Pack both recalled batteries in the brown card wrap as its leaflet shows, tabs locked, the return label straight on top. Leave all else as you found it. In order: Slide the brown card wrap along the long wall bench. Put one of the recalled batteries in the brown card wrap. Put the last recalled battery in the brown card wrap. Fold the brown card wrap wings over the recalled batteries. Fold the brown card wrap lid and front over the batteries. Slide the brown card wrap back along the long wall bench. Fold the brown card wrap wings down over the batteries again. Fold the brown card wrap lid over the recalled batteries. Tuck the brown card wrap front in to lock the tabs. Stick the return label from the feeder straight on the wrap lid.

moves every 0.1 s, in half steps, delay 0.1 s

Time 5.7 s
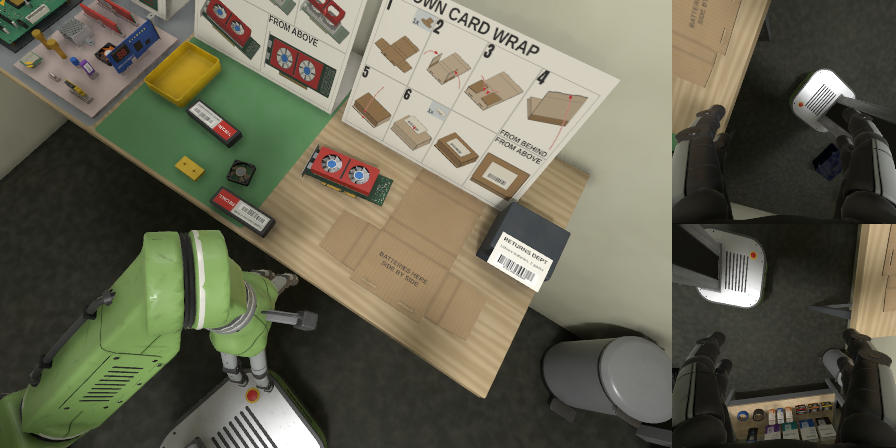C569 R525640195498599512559491580126t518426647i518574647m482574647r482426647e471609143 L477640258512599493482495402126t518574647i518426647m482426647r482574647e412610222

hold
B504502500
B515509499
R500500502 L500500502 B530517498
B541523497
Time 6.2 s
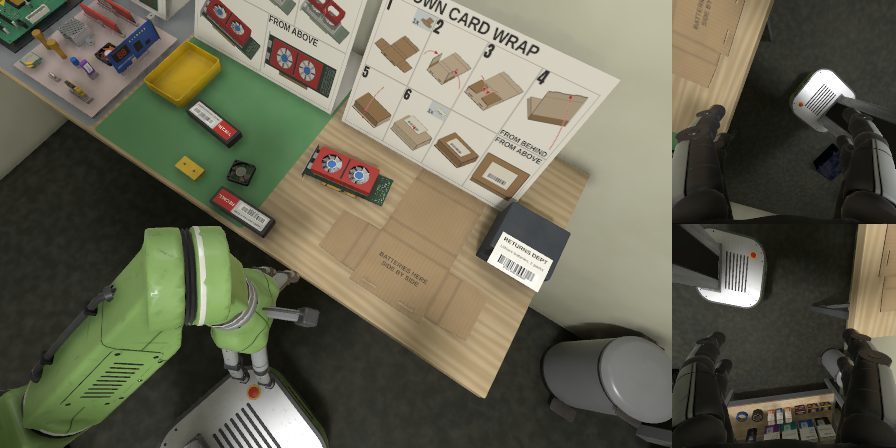C569 R525640197498599513559490580126t518426647i518574647m482574647r482426647e472609145 L477639260512599494481496402126t518574647i518426647m482426647r482574647e413610224

B546526497
B545525498
B538521498
B524513499
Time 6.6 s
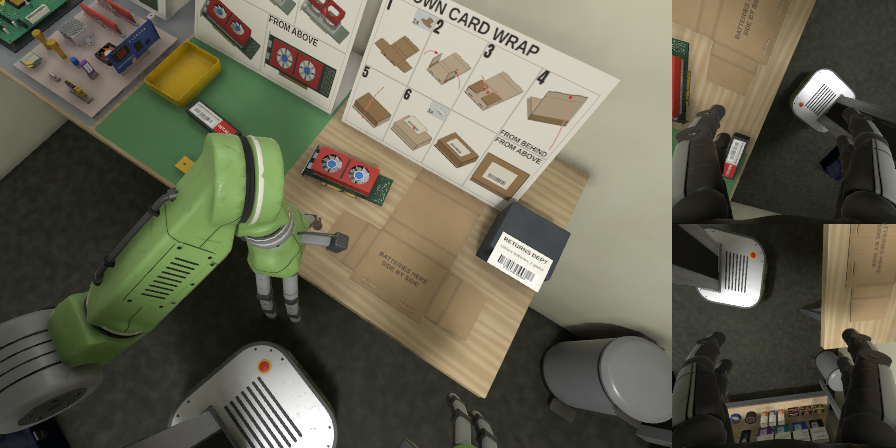C569 R534641220498599512560492580126t518426647i518574647m482574647r482426647e479609165 L486641283512599492481495402126t518574647i518426647m482426647r482574647e420610244

hold
hold
hold
hold
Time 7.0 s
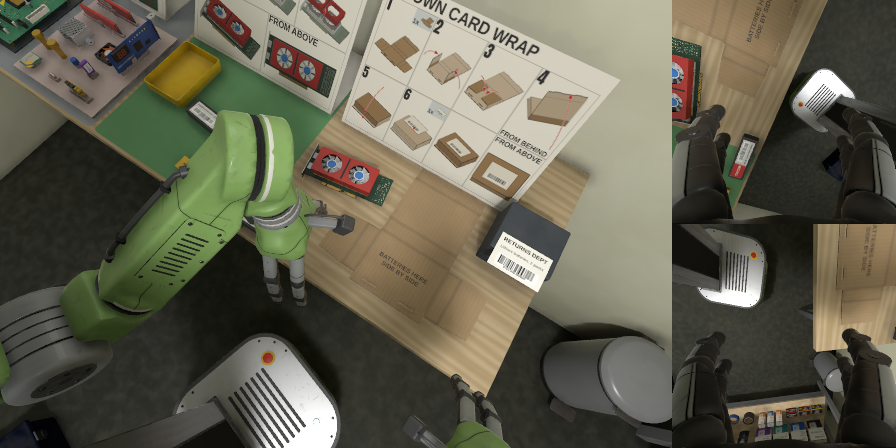C569 R535640222498599512560491580126t518426647i518574647m482574647r482426647e480609170 L487640285512599493481496402126t518574647i518426647m482426647r482574647e422610250

hold
hold
hold
hold
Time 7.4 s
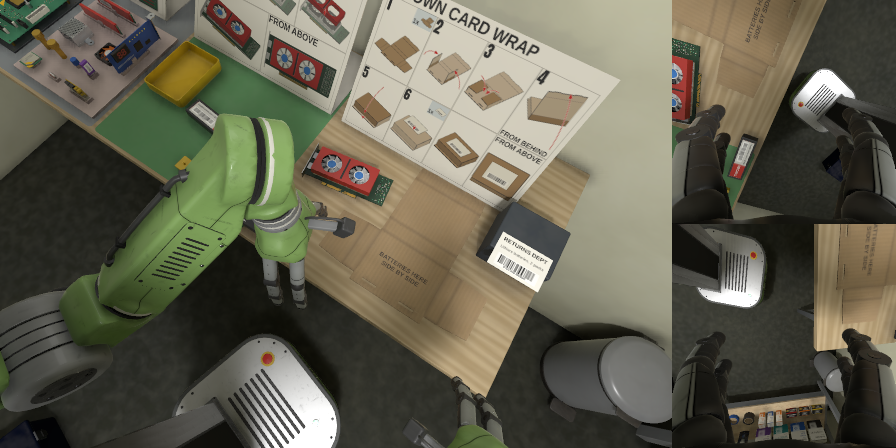C569 R535640222498599512560492580126t518426647i518574647m482574647r482426647e481609171 L488640286512599493481495402126t518574647i518426647m482426647r482574647e422610250

hold
hold
hold
R500506502e502506502 L500508500e502506500
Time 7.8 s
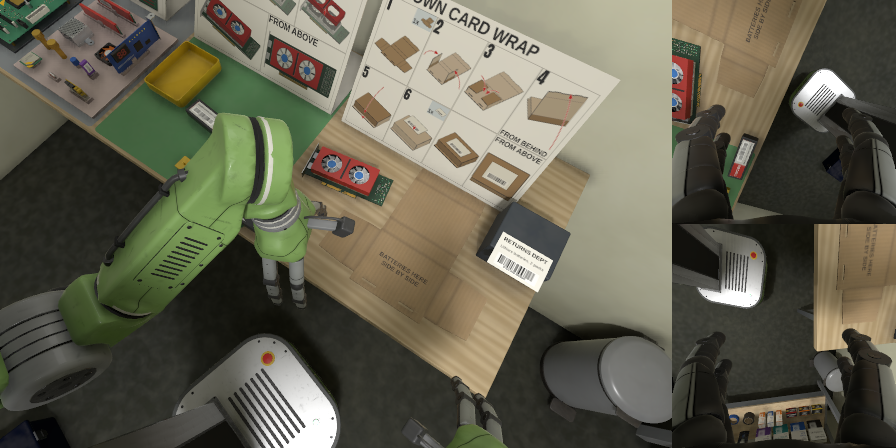C569 R535640222498599512560491580126t518426647i518574647m482574647r482426647e481609171 L487640285512599493481496402126t518574647i518426647m482426647r482574647e422610250

R500522502e500522500 L500522502e500522500
R500538502e500538500 L500538502e500538500
R500548500e500548500 L500548500e500548500
R498546498e500548500 L498546498e500548500
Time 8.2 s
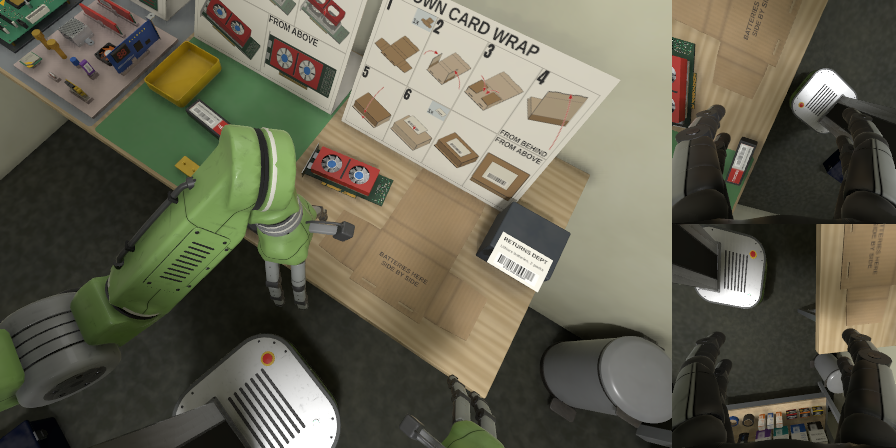C569 R535646222498599512560491580126t518426647i518574647m482574647r482426647e481613171 L488646286512599493481495402126t518574647i518426647m482426647r482574647e422614250

R498538498e500540500 L498536498e500540500
R500520498e500522500 L498522498e500522500
L500508500
hold
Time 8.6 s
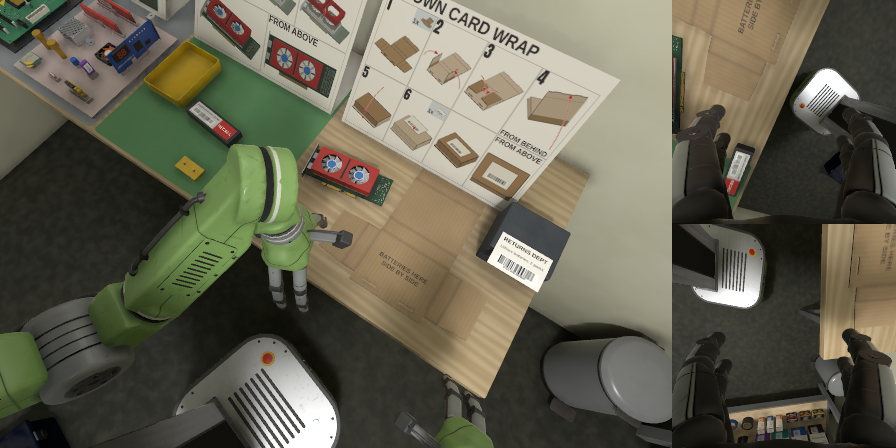C569 R535653222498599512560491580126t518426647i518574647m482574647r482426647e481621171 L487653286512599493481495402126t518574647i518426647m482426647r482574647e422622250

hold
hold
R498500500500498498500 L498500500502502500500t500499500i500501500m500501500r500499500
R505502506497490490500t500506500i500494500m500494500r500506500 L499506514513512505500t500494500i500506500m500506500r500494500
R511502513492478483500t500512500i500489500m500489500r500511500 L501510530525522510500t500489500i500512500m500512500r500488500
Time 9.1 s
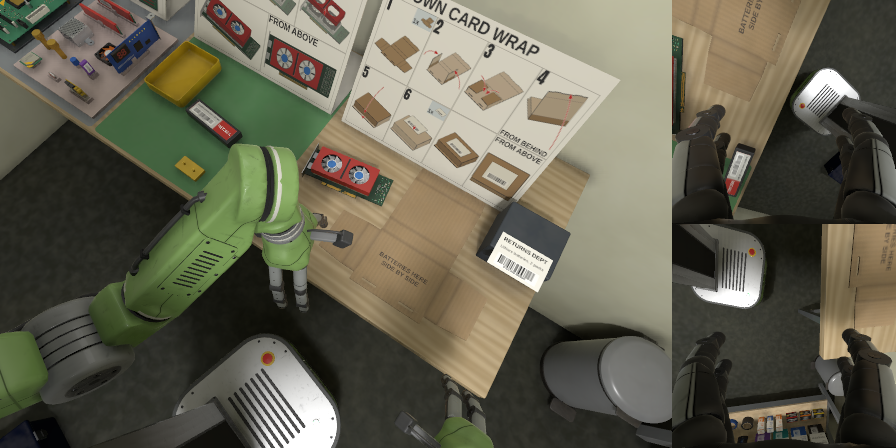C569 R535653222498599512560491580126t518426647i518574647m482574647r482426647e481621171 L488653286512599493480496402126t518574647i518426647m482426647r482574647e422623250

R518498524489466473500t500511500i500489500m500489500r500511500 L505510548536534515500t500489500i500511500m500511500r500489500
R523496534487458465500t500509499i500490499m500490499r500511499 L508508560544544518500t500491500i500511500m500511500r500489500
R528494541486452459500t500506500i500489500m500489500r500511500 L511506569551550525500t500494500i500511500m500511500r500489500
R529494545484450455500t500505500i500489500m500489500r500511500 L511502575555554529500t500495500i500511500m500511500r500489500
